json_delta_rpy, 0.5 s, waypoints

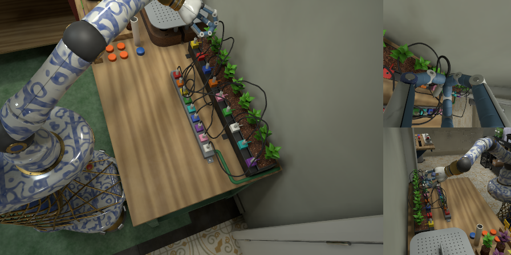R 759 194 294, 76 -41 -51, -14 -86 49, 0, tips 0 -12 132, 2 2 132, -8 5 132. Base. Camera 379 -404 929, 23 36 -90, 93 -35 9

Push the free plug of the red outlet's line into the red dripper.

{"arm": {"position": {"x": 25.2, "y": 54.4, "z": -107.5}, "rotation": {"roll": 14.2, "pitch": -11.6, "yaw": 6.5}, "grip": 0.13, "thumb": {"thumb_x": 0.0, "thumb_y": 19.1, "thumb_z": -15.8}, "index": {"index_x": -25.1, "index_y": -15.9, "index_z": -29.9}, "middle": {"middle_x": 23.0, "middle_y": -13.0, "middle_z": -24.0}}, "base": {"forward": 0.0, "left": 0.1, "turn_left": 0.0}}
